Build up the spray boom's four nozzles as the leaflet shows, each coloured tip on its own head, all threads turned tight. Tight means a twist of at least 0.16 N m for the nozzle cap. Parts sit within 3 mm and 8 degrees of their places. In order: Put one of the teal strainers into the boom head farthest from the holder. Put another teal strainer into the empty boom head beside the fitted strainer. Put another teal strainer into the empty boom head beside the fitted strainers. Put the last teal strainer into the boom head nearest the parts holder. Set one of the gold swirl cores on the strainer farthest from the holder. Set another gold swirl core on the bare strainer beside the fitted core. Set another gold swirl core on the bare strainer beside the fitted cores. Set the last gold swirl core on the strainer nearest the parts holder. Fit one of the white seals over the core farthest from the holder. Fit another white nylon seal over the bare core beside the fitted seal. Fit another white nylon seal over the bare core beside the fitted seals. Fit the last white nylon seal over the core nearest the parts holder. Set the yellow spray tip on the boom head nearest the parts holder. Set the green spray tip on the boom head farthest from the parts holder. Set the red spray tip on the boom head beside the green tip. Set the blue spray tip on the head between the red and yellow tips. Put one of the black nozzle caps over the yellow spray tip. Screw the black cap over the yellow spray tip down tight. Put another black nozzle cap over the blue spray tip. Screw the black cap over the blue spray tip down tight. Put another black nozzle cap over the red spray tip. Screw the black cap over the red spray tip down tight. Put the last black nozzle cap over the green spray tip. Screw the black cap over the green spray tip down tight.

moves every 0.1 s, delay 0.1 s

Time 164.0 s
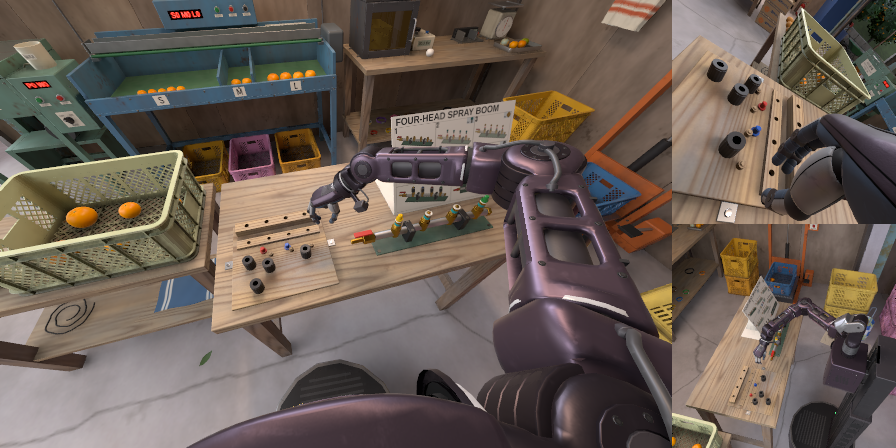C552 R488615346501600499400501510023t513522604i520557606m506557605r491534555l482533549e569553315 E491552

R447513489500489500500e456514512
R447511490500489501500e454515509
R446511489500489501500e451516506
R446512489501489500500e449517502
R452513491501490500500e453518498
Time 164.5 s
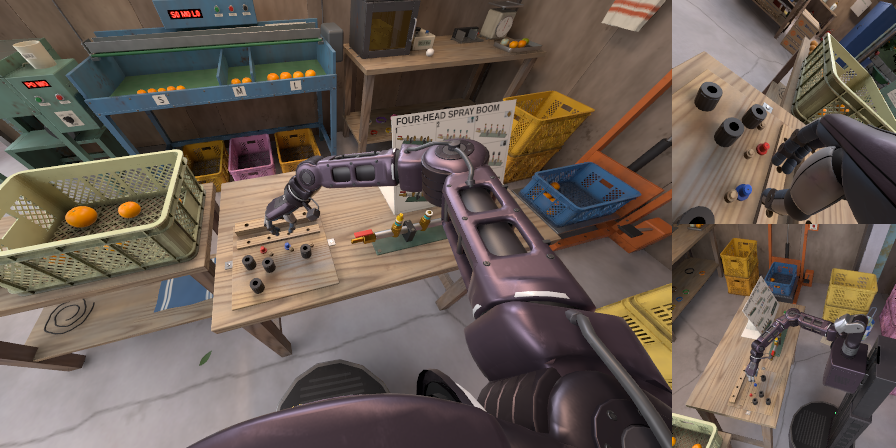C552 R460621341500600499401500489023t513522604i520557606m506557605r491534555l482533549e544556322 E491552

R460513492500492500500e459517495
R473512494500494500500
R485510496501496501500
R494506498501498501500
hold
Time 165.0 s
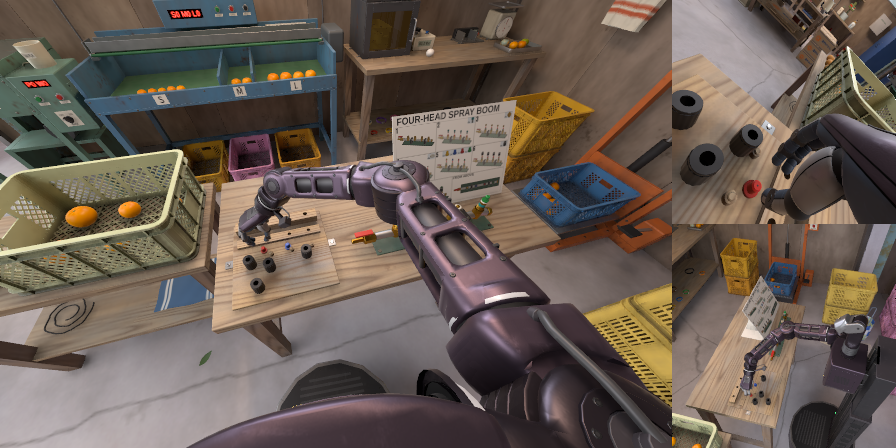C552 R446628338500600500403500478023t513522604i520557606m506557605r491534555l482533549e526565320 E491552

hold
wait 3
R501500499
hold
hold
R500499499
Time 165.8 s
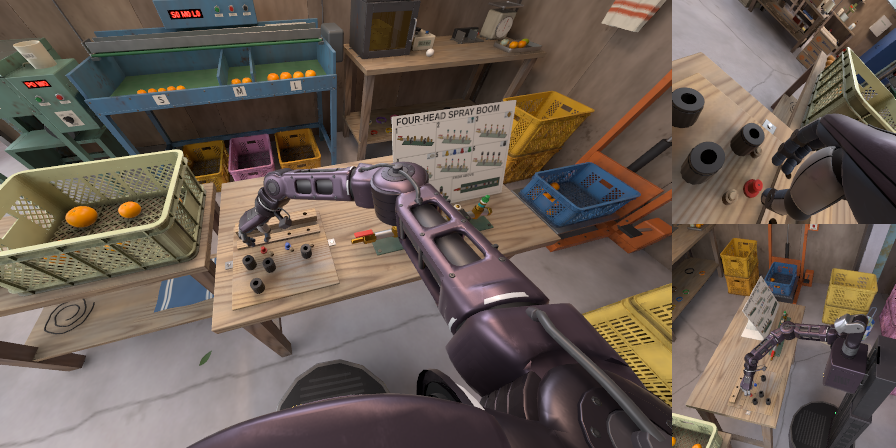C552 R446628338500600500403500477023t513522604i520557606m506557605r491534555l482533549e525565320 E491552

hold
R500500499
R500504499
R500509498
R499513498
R500515498
R500514499
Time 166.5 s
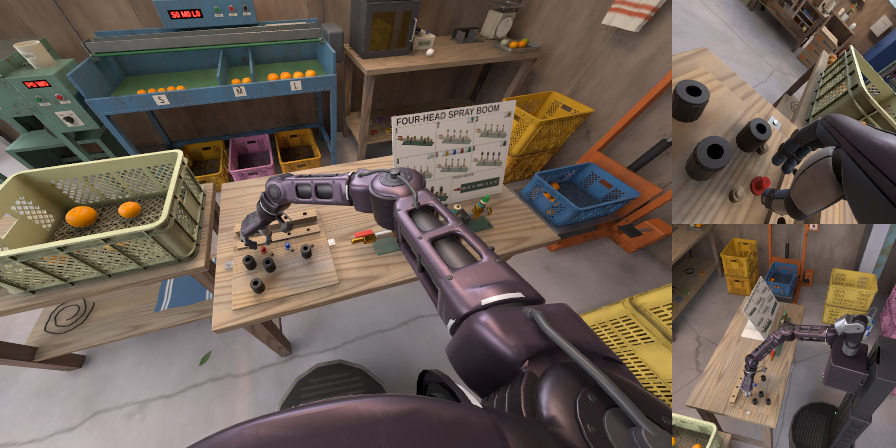C552 R446632338500600500403500477023t513522604i520557606m506557605r491534555l482533549e525568319 E491552

R500512499
R499508499
R499505499t500505500i500494500m500496500
hold
Rt500505500i500493499m500495500
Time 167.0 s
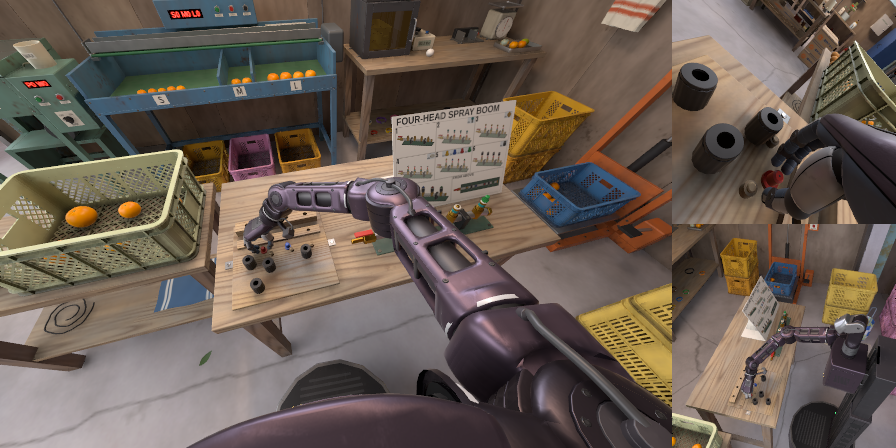C552 R446637338500600500403500477016t513525605i520553606m506554605r491534555l482533549e524572318 E491552

R500499499500499500500t500504500i500493499m500495500
Rt500504500m500495500
Rt500504500i500496500m500495500
Rt500499500i500501500m500495500
Rt500503499i500499500m500499500
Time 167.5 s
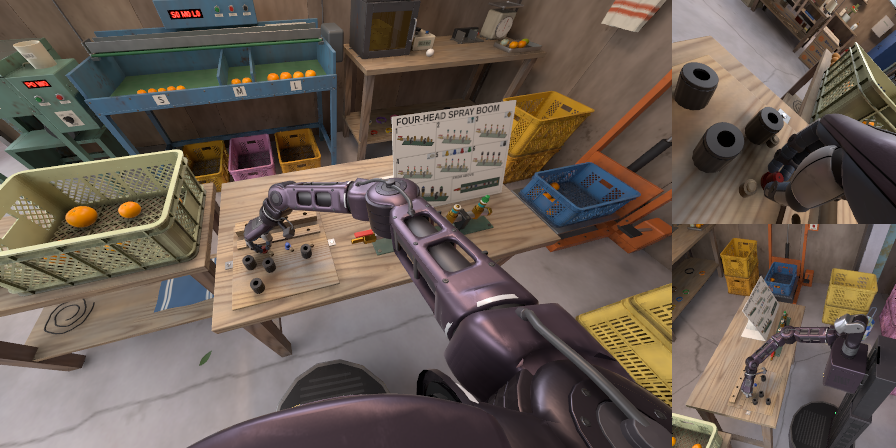C552 R446637338500600500403500476007t513527605i520547605m506548606r491534555l482533549e524572318 E491552

Rt501508498i499497499m499498499r500500499
R499499499r500500498l501500498
R499492499t500507498r500500497
R500483499m500498498
R502473499500501500500t500507498i499496499m500497498r500500498l500500498e507478507
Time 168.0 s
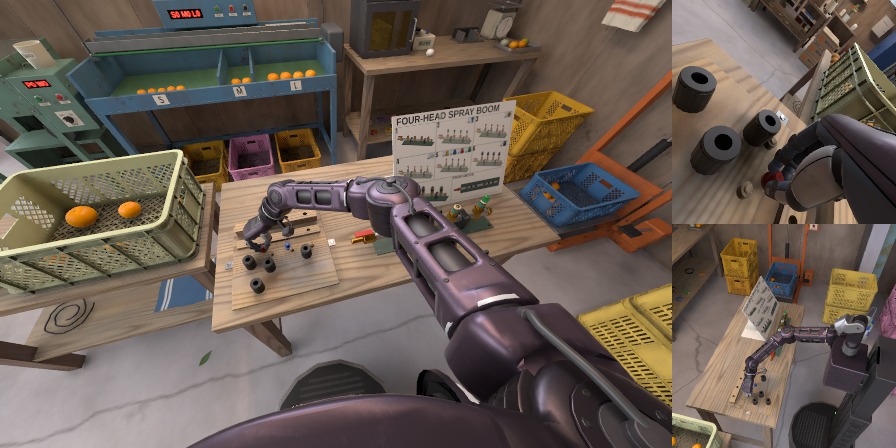C552 R446635338500600500403500477006t512529605i520547605m505548606r492534553l482533548e524571318 E491552

R505467499500502500500t501507498r500500498
R519469502500504500500i499496498r500500498l500500498
R534474505500507500500r500500498
R547480507500508500500t501508497i499496498r500501498l500501498
R554484507500509500500t501509497m500496498e551481500
